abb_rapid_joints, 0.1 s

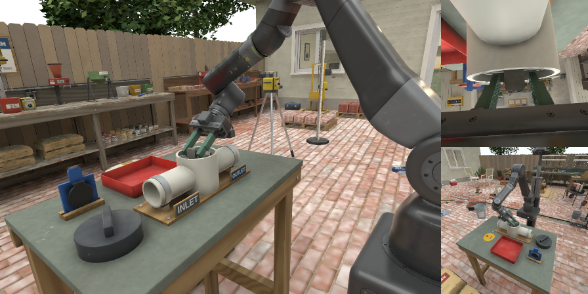R joints 4 46 71 55 82 63, 589 108 118, -9 82 -57, -99 -10 0, 43. Torso joints 446. Base. Camera 71 542 332, 66 -69 -29, -73 -68 -5
MoveAbsJ [3.8,46.1,70.6,54.7,82.4,62.8], vmax, fine, tool0;
g_MoveTo 43.4;
Set_torso [446.3];
Set_base [0.0,0.0,0.0];

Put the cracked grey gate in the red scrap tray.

MoveAbsJ [3.8,46.2,70.5,54.6,82.5,62.8], vmax, fine, tool0;
g_MoveTo 3.4;
Set_base [0.1,0.1,0.0];
